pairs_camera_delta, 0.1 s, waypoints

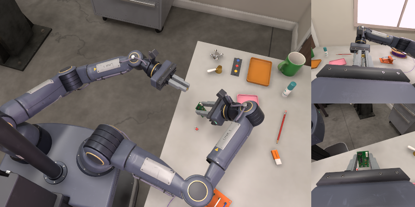R 185 19 1052, -60 -7 80, 55 -76 35, 34. L 110 -63 975, 82 49 -30, -58 72 -38, 10. Camera 1055, -1 -49 -87

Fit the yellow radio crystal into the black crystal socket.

R: position x=+0 y=+0 z=+0 grip=-34 | L: position x=+44 y=+40 z=+20 rotation rx=+1.1 ry=-3.0 rz=-0.3 grip=-2
